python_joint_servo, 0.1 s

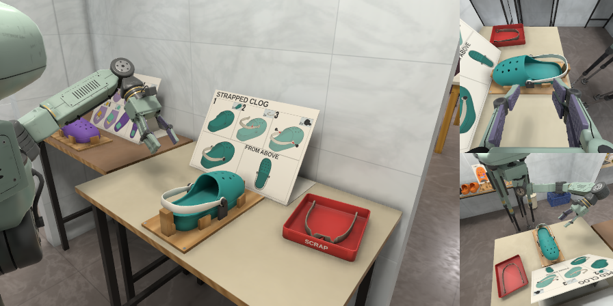R joints -51 88 69 72 50 106 78, 743 12 190, -28 -66 -70, -92 40 0, 60. Torso joints 607. Base. Camera -21 -414 527, 88 26 -40, 29 -96 1
arm.servo_j([-0.883, 1.538, 1.205, 1.262, 0.881, 1.844, 1.363])
arm.gripper.move(0.060)
torso.move(0.607)
base.move(0.000, 0.000, 0.000)

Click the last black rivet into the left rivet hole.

arm.servo_j([-0.892, 1.595, 1.223, 1.254, 0.833, 1.844, 1.362])
torso.move(0.600)
